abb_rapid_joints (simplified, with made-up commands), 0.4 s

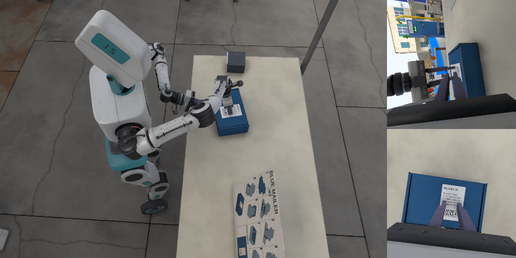R joints 104 -1 -125 68 106 -60 71, 568 -1 900, 21 -3 -98, -13 -99 0, 34. L joints 50 35 -95 128 -23 -74 0, 471 15 937, 88 -34 -33, -34 4 -94, 13. Torso joints 386. Base. Camera 194 -774 2208, 10 47 -87, 96 -26 -3
T_ROB_R: MoveAbsJ [103.6,-1.4,-124.8,67.5,105.7,-60.4,71.4], v10, fine, tool0;
T_ROB_R: g_MoveTo 34.0;
T_ROB_L: MoveAbsJ [50.4,35.1,-94.6,128.1,-22.6,-74.2,0.0], v10, fine, tool0;
T_ROB_L: g_MoveTo 13.5;
Set_torso [386.0];
Set_base [0.0,0.0,0.0];

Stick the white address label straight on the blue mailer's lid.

T_ROB_R: MoveAbsJ [106.0,-1.1,-126.9,75.1,105.0,-57.4,77.7], v80, fine, tool0;
T_ROB_L: MoveAbsJ [50.4,35.1,-94.5,128.1,-22.5,-74.2,0.0], v10, fine, tool0;
Set_base [-0.2,0.0,0.0];
